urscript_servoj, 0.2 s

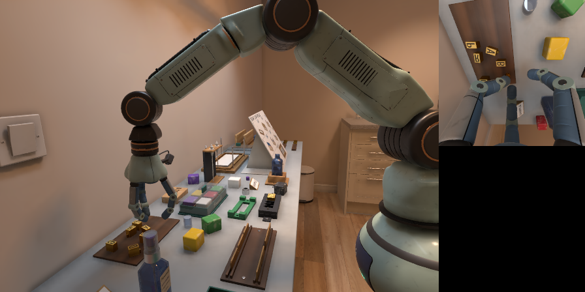R joints -20 36 81 -3 53 -126, 547 199 96, 6 2 -100, -84 54 -4, 25, tips 0 -12 147, 34 20 146, -10 6 146. Torso joints 276. Base. Camera 179 640 369, 37 -91 -20, -93 -36 -4
servoj([-0.3441, 0.6237, 1.4127, -0.0602, 0.9188, -2.1936])
rq_move(209)
set_thumb([0.000, -0.012, 0.147])
set_index([0.034, 0.020, 0.146])
set_middle([-0.010, 0.006, 0.146])
set_torso([0.276])
set_base([0.000, 0.000, 0.0000])

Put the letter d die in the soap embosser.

servoj([-0.3785, 0.7867, 1.1583, -0.0578, 1.0672, -2.4098])
rq_move(210)
set_middle([-0.009, 0.006, 0.146])
